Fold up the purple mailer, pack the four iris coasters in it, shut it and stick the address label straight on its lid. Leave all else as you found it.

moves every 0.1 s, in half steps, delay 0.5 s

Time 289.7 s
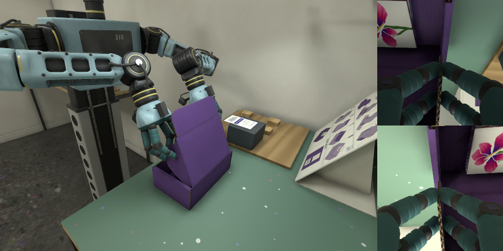C527 R488570348545582463568496573000t518493630i519506630m481509631r481495631e398517329 L518570385546582465556505583000t518507630i519494631m481491631r481505630e518537477

Lm500524486r500483490
L499500502498500499500
R497500501 L499500502
hold
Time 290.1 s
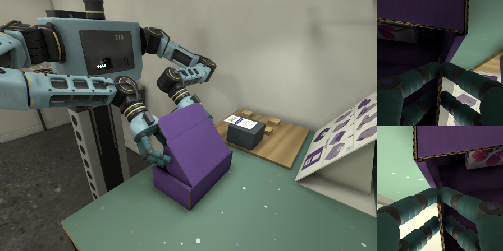C527 R486576350560562450569490572000t518493630i519506631m481509631r481495631e396523330 L515576387562562452554510584000t518507630i519494631m481491631r481505630e517542481

hold
Rt500507497i500490495m500487494r500510495
Rt500499500i500499500m500501500r500501500
Rt500498500i500502500m500502500r500498500
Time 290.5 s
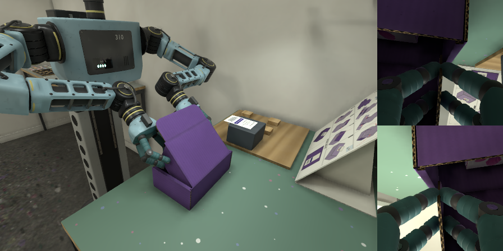C527 R485577350562560449569490572000t518493630i519506631m481509631r481495631e396523330 L515577387563560451555510583000t518507630i519494631m481492631r481505630e517542481

Rt500496500i500504500m500504500r500496500
Rt500490500i500512500m500509500r500486500
Rt500487500i500513500m500511499r500486500
Rt500488500i500510500m500508499r500489500
Rt500496500m500503500
Rt500501500
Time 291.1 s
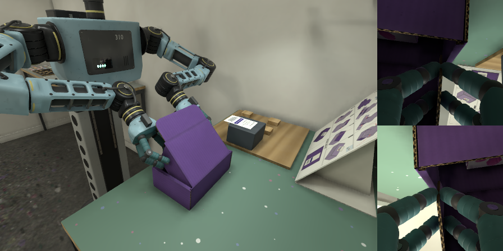C527 R485577350561560449569490572001t518490631i519507631m481511632r481494631e396524330 L515577387563560451555510583000t518507630i519494631m481492631r481505630e516542481

Rt500503500
hold
R497498503
R493492506
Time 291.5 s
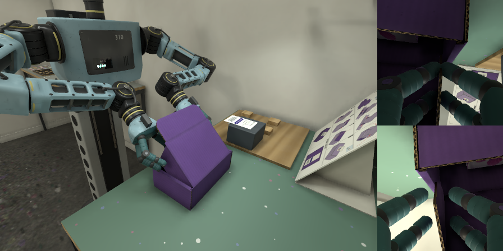C527 R485577350561560449569490572026t518477631i519519631m481521631r481481631e396524330 L515577387563560451555510583000t518507630i519494631m481492631r481505630e516542481

R485486511
R476476518
R466466527
R453466511503490497500
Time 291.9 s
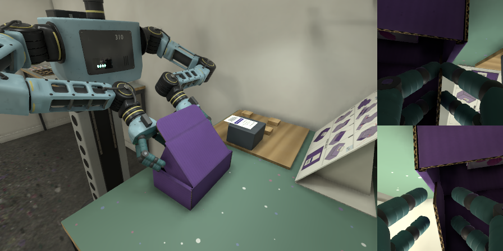C527 R485577350561560449569490572024t518479631i519520631m481520632r481480631e396524330 L515577387563560451555510583000t518507630i519494631m481492631r481505630e516542481

R439476476509470493500
R438482454504452495500 Li500520489r500483491
R451478460489442506500
R471470476469436518500
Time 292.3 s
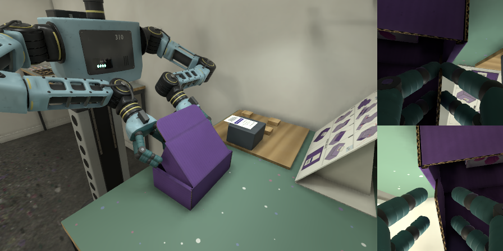C527 R482574353562560449569490572024t518479631i519520631m481520632r481480631e394523329 L515577387563560451555510583000t518507630i519494631m481492630r481505630e516542481

R487464489453430527500
R495460496442428533500
R496458499437424535500
R498456499434424537500e492458503
